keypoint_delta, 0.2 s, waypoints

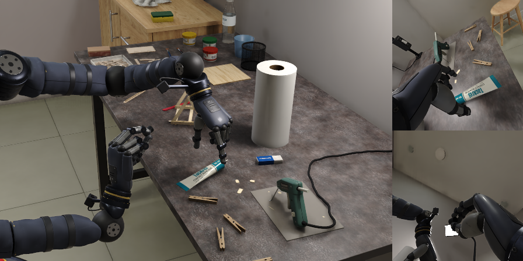R -108 619 1092, 66 -34 67, -42 -91 -5, 5, tips 15 35 124, 23 58 126, 6 52 125, -10 43 56, -22 42 51. L 46 717 1186, -2 100 -4, -67 1 75, 57, tips 15 1 125, 15 -98 125, 6 -44 75, -10 -40 66, -21 -39 60. Camera 789, 1 49 87, 100 -2 0

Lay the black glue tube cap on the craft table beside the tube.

R500500500498495500502505500t503513496i498488495m500499499r500499500l501499501 L500468513483495460463492478t500491499i500511500m500500500r500500500l500500500
